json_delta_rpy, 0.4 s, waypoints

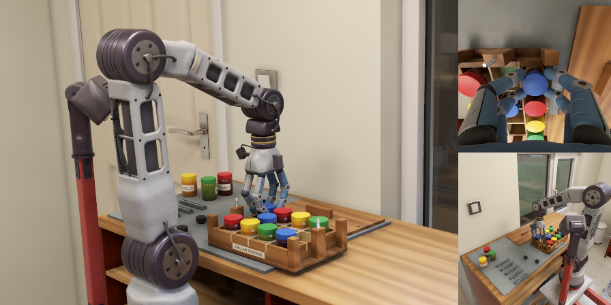R 633 30 77, 1 0 -100, 99 14 1, 28, tips 19 -21 146, 18 23 146, -18 22 146, -18 -21 146. Base. Camera -418 -1314 601, 56 80 -22, 81 -59 -5

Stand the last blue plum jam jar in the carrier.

{"arm": {"position": {"x": 0.0, "y": 5.3, "z": 20.3}, "grip": 0.41, "thumb": {"thumb_x": 0.0, "thumb_y": -12.0, "thumb_z": 0.0}, "index": {"index_x": 0.0, "index_y": 13.0, "index_z": 0.1}, "middle": {"middle_x": 0.0, "middle_y": 12.0, "middle_z": 0.1}, "ring": {"ring_x": 0.0, "ring_y": -13.9, "ring_z": 0.0}}, "base": {"forward": 0.2, "left": 0.0, "turn_left": 0.0}}
